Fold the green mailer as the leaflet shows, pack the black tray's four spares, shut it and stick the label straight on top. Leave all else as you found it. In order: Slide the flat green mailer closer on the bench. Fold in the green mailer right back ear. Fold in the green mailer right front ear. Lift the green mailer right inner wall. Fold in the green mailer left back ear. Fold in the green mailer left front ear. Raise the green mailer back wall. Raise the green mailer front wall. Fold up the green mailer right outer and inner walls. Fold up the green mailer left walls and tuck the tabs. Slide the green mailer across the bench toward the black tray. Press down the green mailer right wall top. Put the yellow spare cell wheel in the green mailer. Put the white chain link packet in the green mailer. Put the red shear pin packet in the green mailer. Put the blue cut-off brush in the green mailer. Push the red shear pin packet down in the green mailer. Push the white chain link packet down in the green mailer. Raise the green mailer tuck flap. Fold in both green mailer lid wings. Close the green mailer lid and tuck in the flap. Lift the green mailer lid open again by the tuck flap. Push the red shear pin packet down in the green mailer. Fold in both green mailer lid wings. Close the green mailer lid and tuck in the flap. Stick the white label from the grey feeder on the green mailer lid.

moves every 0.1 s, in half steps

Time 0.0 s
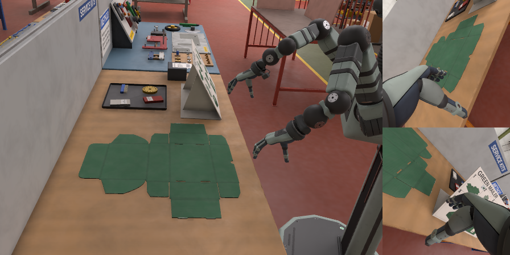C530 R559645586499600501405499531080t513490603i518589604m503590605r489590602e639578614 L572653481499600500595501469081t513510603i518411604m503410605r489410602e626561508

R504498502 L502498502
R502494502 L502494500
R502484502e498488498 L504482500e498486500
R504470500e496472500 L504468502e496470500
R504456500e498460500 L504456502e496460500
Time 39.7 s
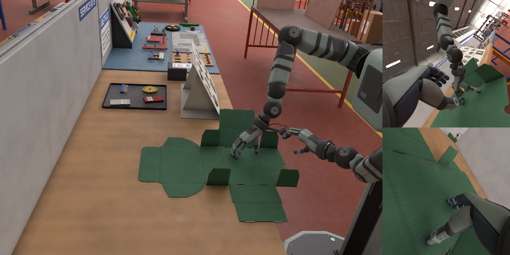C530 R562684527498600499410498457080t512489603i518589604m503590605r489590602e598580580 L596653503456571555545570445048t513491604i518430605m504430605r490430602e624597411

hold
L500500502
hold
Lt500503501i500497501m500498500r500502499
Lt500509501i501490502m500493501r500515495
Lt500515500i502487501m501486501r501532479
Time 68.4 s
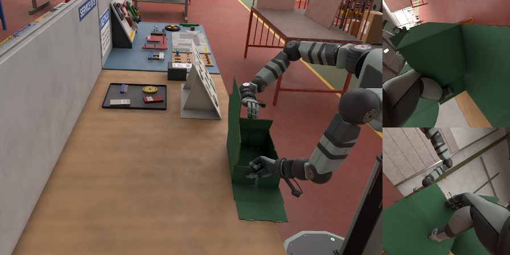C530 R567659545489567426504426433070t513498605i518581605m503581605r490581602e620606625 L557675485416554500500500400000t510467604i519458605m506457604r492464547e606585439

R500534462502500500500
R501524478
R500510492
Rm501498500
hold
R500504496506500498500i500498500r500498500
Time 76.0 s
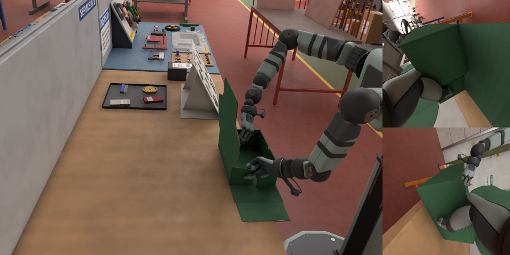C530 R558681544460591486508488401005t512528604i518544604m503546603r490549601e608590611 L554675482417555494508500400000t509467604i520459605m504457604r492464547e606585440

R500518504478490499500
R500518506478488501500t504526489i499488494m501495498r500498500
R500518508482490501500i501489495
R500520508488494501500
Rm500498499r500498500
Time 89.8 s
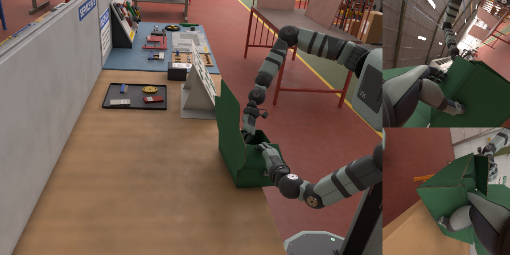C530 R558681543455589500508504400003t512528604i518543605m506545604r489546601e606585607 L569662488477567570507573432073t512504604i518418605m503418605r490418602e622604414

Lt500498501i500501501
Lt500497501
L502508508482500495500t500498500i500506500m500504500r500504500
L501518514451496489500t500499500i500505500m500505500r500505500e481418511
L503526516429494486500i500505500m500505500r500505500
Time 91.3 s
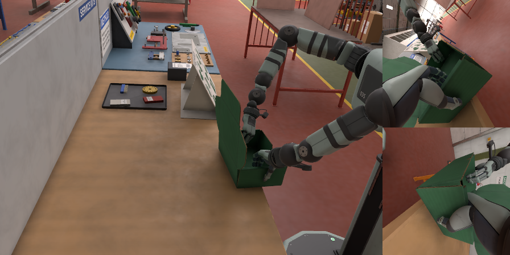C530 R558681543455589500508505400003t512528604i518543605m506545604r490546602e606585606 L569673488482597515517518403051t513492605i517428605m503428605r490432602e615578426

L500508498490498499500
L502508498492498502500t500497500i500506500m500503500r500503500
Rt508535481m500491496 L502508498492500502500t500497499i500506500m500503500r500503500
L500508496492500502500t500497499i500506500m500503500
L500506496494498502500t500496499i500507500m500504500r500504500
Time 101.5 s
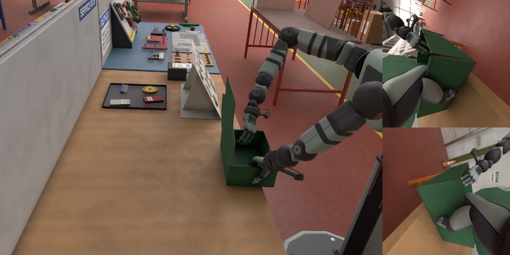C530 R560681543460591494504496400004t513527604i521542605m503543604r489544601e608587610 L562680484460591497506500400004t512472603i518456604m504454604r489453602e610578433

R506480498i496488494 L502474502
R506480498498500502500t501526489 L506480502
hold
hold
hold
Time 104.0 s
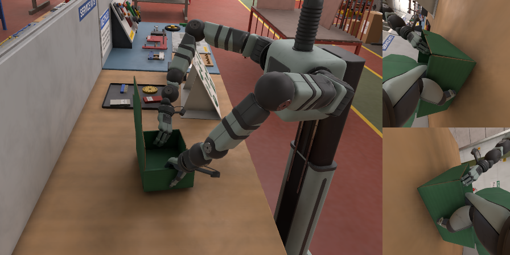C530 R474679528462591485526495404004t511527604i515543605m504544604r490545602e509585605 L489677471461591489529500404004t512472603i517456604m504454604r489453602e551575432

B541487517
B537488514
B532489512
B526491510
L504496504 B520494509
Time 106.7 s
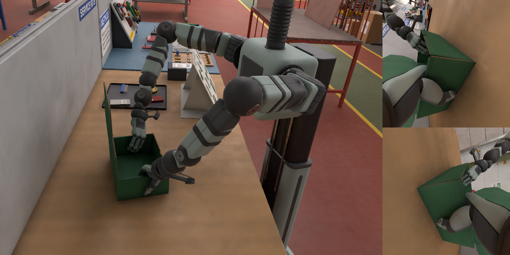C530 R453681521463591483531495405007t512525604i519544605m504545604r490545602e480587598 L471680465461591487534501406007t511474604i516455604m504454603r490453602e532578429

Rm500501500r500502500 L502498500i500499500m500499500
R502498502t500500499i501501500m500501500r500502500 L502492500t500500499i500499500m500499500r500498500
R504492502t500498500i501503500m500503500r500504500 L502486500t500502500i500497500m500497500r500497500
R504486502t500494500i501510500m500508501r500509500 L502480500t501506500i500491501m500492501r500491500
R502478502t501491500i500515499m500512501r500509500 L502474500t501509501i501486501m500488501r500491500
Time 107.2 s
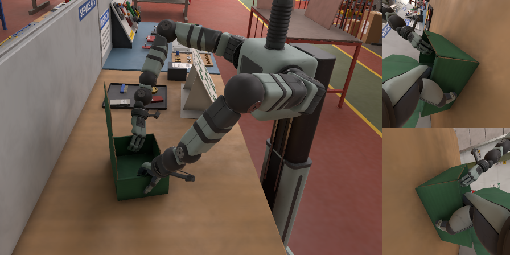C530 R453679521462591483531495405017t512521604i520551605m504550604r490552602e480586599 L471677465462591487534501406017t512478604i516448604m504448604r490447602e533576429

R502462500t501491500i499515500m500514501r500510500 L502456500t501511501i501485501m500486501r500490500
R502448500t501491500i498513500m500513500r500511501 L504438500t501511501i501487501m500487501r500489501
R502432502t500490500i498511500m500512500r500512501 L506426500500498500500t501511500i501488500m500488500r500487501
R506422506500502498500t500491500i498510500m500511500r499512500 L510422497502496498500t500507500m500491500r500488500
R511422525498510494500t500495500r499509500e527464544 L527430482508488496500i500495500
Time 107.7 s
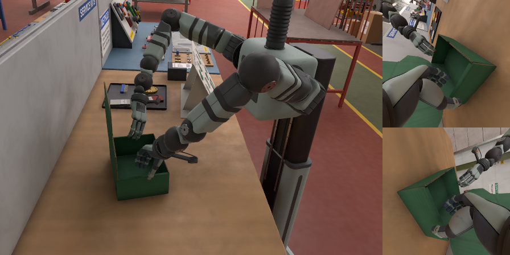C530 R453662522463591483529494405051t512507604i518570605m504570605r490569602e483575603 L472659464463592487536502407051t512493605i518429605m503429605r490429602e539563429

R515430545495518488500t500499500 L546440467516478493500
R518440559493524484500r500502500 L557448459519474491500r500499500e583478457
R520448567493528482500 L561454456519472491500e587484459
R520452571493528480500 L561456456521472491500
R520454573491528479500 L561456456521472491500
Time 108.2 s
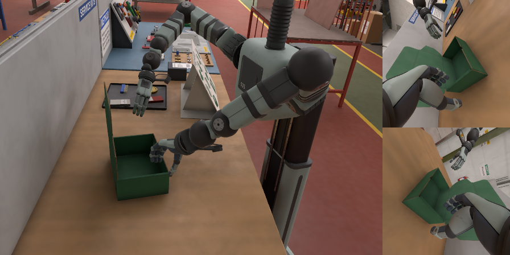C530 R458647540475595484503485401053t512507604i517572605m504572605r489572602e497572625 L488646452472596496560514421053t512494605i518428605m503428605r490427602e563556419

R520454573491528479500 L561458456519472491500
R520454571493530480500 L561458458519472491500
R520454571493530480500 L561458458519472489500
R518456569493526482500e559580552 L557460459519474489500e578486509
R515466557495522484500e542578533 L546468467514480493500e521442543
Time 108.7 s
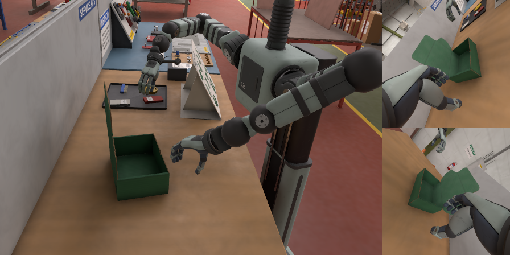C530 R464635559488597481473478406053t512507604i517572605m504572605r489572602e517586644 L504635440480598508579520442053t512494605i517428605m503428605r490427602e589554416

R511476545497518488500 L534474474510484495500e478420563
R506480536499514490500 L523480479508486494500e473438552
R503488522 L515488489e484472527
Le494492508
hold
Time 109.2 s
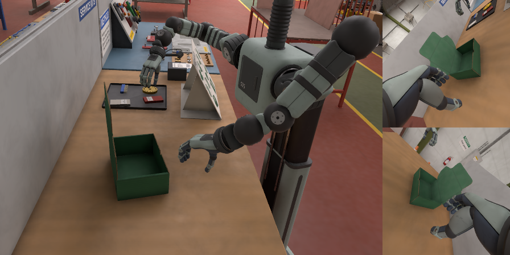C530 R465631565493598480464479409053t512507604i517572605m504572605r489572602e521596647 L509631437483598511584520449053t512494605i517428605m503428605r490427602e585541427

hold
L502500500
hold
R502498504 L502498502
L504498502
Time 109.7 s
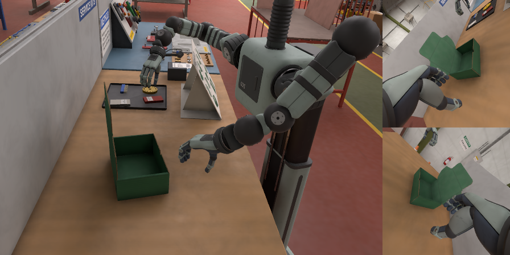C530 R465631565493598481464479409053t512507604i517572605m504572605r489572602e521596647 L509631437483598511584520449053t512494605i517428605m503428605r490427602e585541427

hold
hold
R502500500
hold
B499496500
B498485500
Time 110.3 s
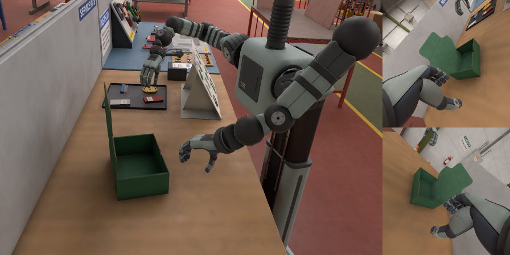C530 R465631566493598481464480409053t512507604i517572605m504572605r489572602e521596647 L509631438483598511584521449053t512494605i517428605m503428605r490427602e585541428

B497471499
B496458499
B495450499
L499496512 B495448499
B495451499
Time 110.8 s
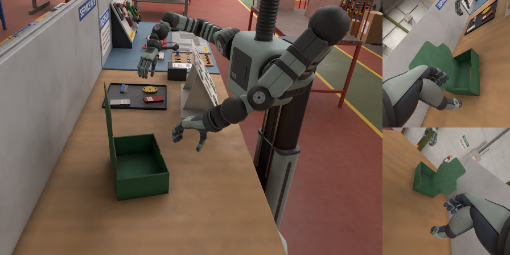C530 R459632592493598480464479409053t512507604i517572605m504572605r489572602e517597670 L502631464483598510583520449053t512494605i517428605m503428605r490427602e580541450

B496458499
B497470499
B498484499
hold
R504496492
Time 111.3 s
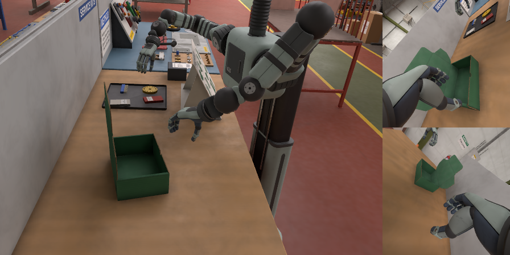C530 R457631603492598481464479409053t512507604i517572605m504572605r489572602e514596684 L500631474483598511583520449053t512494605i517428605m503428605r490427602e576541463

hold
hold
hold
hold
hold
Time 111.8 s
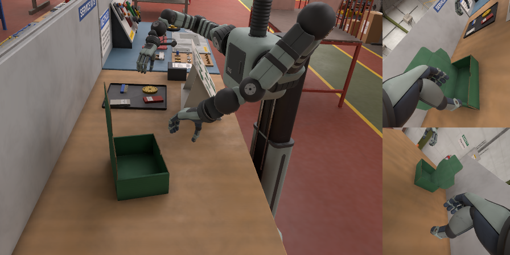C530 R457631603492598481464479409053t512507604i517572605m504572605r489572602e514596683 L500631474483598511583520449053t512494605i517428605m503428605r490427602e576541463

hold
hold
Rt500499500i500502500
Rt500490500i500512498m500507499r500503500
Rt500477497i500525493m500520496r500513498
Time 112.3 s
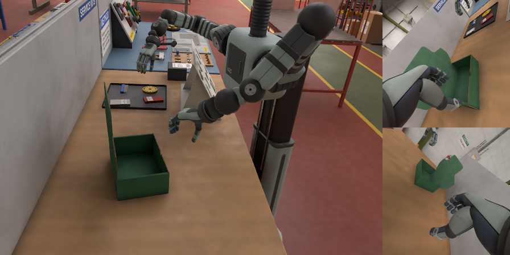C530 R457631602492598481464479409064t512501604i517580604m504576604r489574602e514596683 L500631474483598511583520449053t512494605i517428605m503428605r490427602e576541463

Rt500468488i500529489m500529491r500523495
Rt499473486i500525487m500528489r500531488
Rm500517492
Rt501494494i500507495m500511494
Rt501497497m500505496r500507495
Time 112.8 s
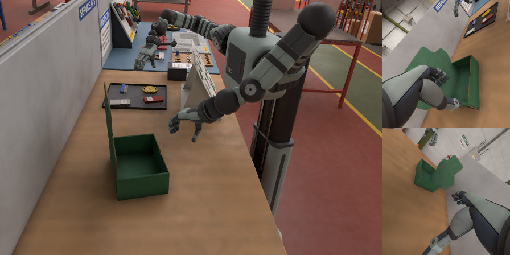C530 R457631602492598481464479409080t512470590i518609590m503609593r489607591e514596683 L500631474483598511583520449053t512494605i517428605m503428605r490427602e576541463

Rt501499498
R501504514502496500500t500503503i500497503m500495504r500496503
R500512540504490500500t500507506i500493506m500491508r500491507
R496520568506484500500t500510508i500490508m500488509r500488509e516518505
R495528588506478500500t500510507i500494505m500495504r500495504
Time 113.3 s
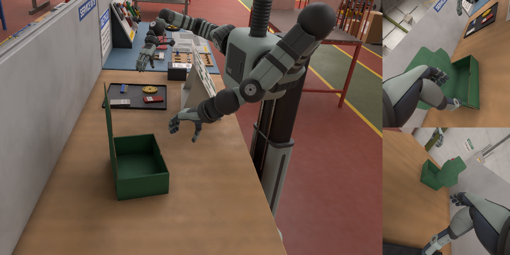C530 R457635613494598483473482405080t513477596i518602597m503600599r489600596e516600684 L500631474483598511583520449053t512494605i517428605m503428605r490427602e576541463

R494532598508476500500i500493504m500495503r500495503
R492532598510476501500t500501501i500497501m500499500
R492532598510474499500t500499498i500493503m500495502
R492532598510474499500t500496496i500498501m500498501
R494532594510476501500t500500499
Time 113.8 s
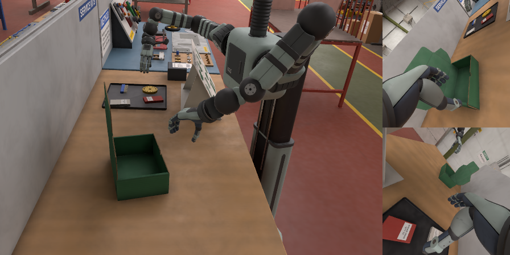C530 R455644641498599490496490401080t513480597i517595600m504596601r489597598e514596684 L500631474483598511583520449053t512494605i517428605m503428605r490427602e576541463

R495532590510476501500t500503502i500502499
R494528574508478500500t500499500i500502499e459442476
R493518544506484500500t500501501i500500501e471432478
R500508530t500504502i500498501m500498500e493434486
R506504526504496500500t500499500i501500500m500501500
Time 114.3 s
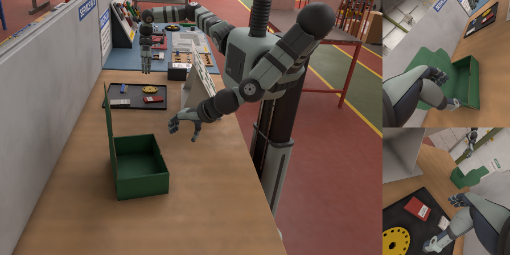C530 R453649656499600494510494401080t513482599i517596600m504596601r489597598e507581679 L500631474483598511583520449053t512494605i517428605m503428605r490427602e576541463

R509506525504494500500t500501501i500499500m500501500
R505510522t500505502i500497502m500499501
R501510522502496498500t500501500i500501500m500501500r500501500
R501508522502494498500i500501500m500501500r501500500
R503508520502494500500m500501499r501500500
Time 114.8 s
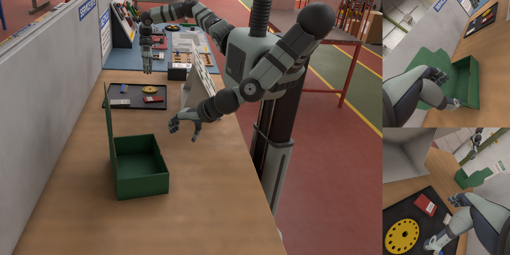C530 R453652663500600497516497401080t513483599i518596600m503597602r490597598e504576675 L500631474483598511583520449053t512494605i517428605m503428605r490427602e576541463

R502516526504494500500r500499500
R501542542504490500500
R501566546504488500500e469514482
R500570528e479526491
R502556508r500501500e490528499
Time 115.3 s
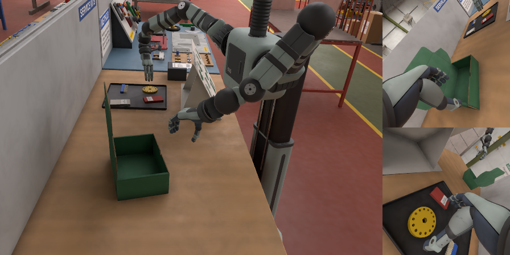C530 R453664671501600500523499403080t513483599i518596600m503597601r490596598e497578671 L500631474483598511583520449053t512494605i517428605m503428605r490427602e576541463

R502530500
hold
hold
hold
hold
hold
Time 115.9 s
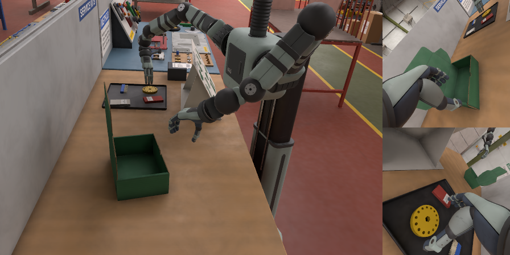C530 R453668672500600500523500403080t513483599i518596600m503597601r490598598e497580672 L500631474483598511583520449053t512494605i517428605m503428605r490427602e577541463

R504498498
hold
hold
R508514498i500497501r500499501
R512532499t500503502i500494503m500496502r500495503
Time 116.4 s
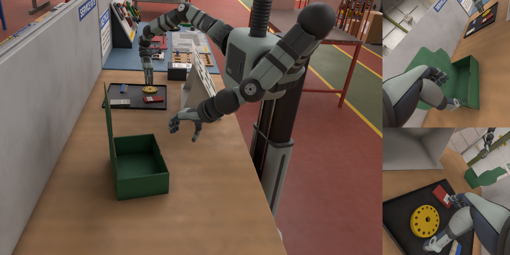C530 R453669671500600500523500403080t513483599i518596601m503597601r490597598e497581672 L500631474483598511583520449053t512494605i517428605m503428605r490427602e577541463

R514540501t500504503m500496503r500494503
R512538503m500496503e496514500
R506530500t500503502m500496502e494516498
R504526498t500504501i500498501m500498500e494516500
R502526498t500509503i500495502m500497501e492520496
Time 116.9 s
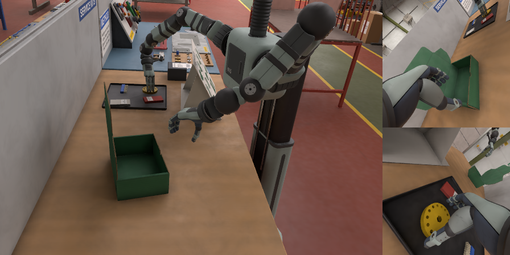C530 R455680672500600500523500403080t513488603i518590604m504591604r490592601e496586672 L500631474483598511583520449053t512494605i517428605m503428605r490427602e577541463

R502522500t500501500i500500501m500499500e492518496
R502512500m500500501e496510500
Rt500497499e500508500
hold
R504498500
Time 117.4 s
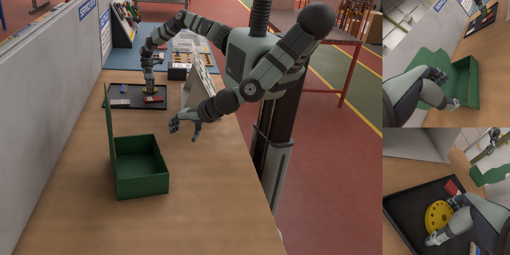C530 R455683672500600500523500403080t513489603i518588604m504591605r490592601e496589672 L500631474483598511583520449053t512494605i517428605m503428605r490427602e576541463

hold
hold
hold
R502502498
R502504498
R502502500
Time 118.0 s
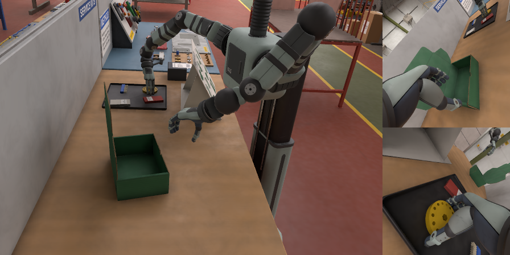C530 R455683672500600499523499403080t513488603i518588604m504591605r490592601e496589672 L500631474483598511583520449053t512494605i517428605m503428605r490427602e576541463

hold
hold
Rt500503501i500497501m500496500r500497501
Rt500505502i500495501m500494501r500496501
Ri500495501r500496501
R504502500m500496501r500495500
